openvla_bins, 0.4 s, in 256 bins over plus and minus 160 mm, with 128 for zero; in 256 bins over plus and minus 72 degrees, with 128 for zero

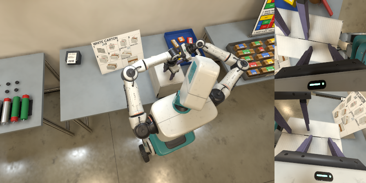R 251 -225 1239, -71 42 57, -19 -89 41, 70. L 232 -127 1193, 6 38 93, 51 79 -35, 70. Base. Camera 1264, 1 -42 -91

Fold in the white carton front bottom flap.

128 128 128 128 128 128 140 131 128 129 128 128 128 140 128 128 128
